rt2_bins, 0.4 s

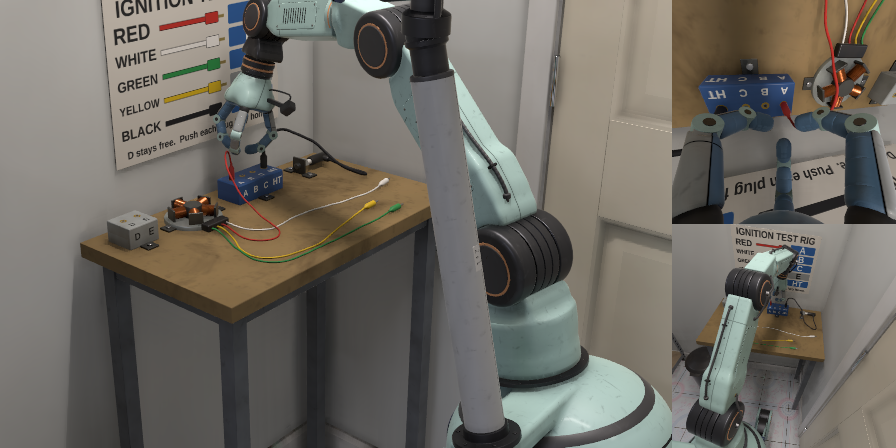R 610 -60 894, 13 24 -96, 44 86 27, 27, tips 0 -21 133, 19 11 133, -18 10 133. Base. Camera -608 1129 1480, 58 -71 -40, -77 -64 1

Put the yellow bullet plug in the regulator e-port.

0 97 106 160 136 65 134 207 128 128 128 128 128 128 128 128 128 128 128 128
